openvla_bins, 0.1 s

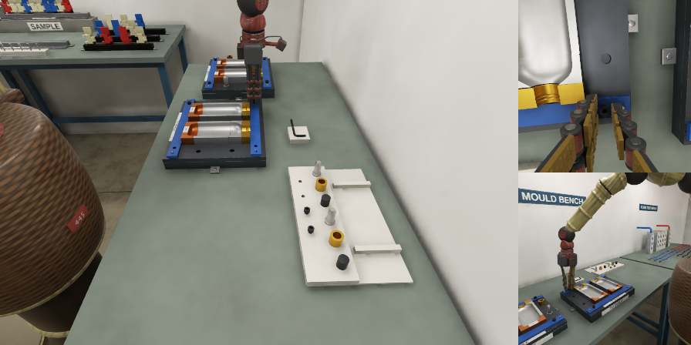R -16 -252 897, 0 69 73, 0 -73 69, 17. Camera 481, -1 -74 -67

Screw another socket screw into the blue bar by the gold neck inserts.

128 128 128 128 128 128 0
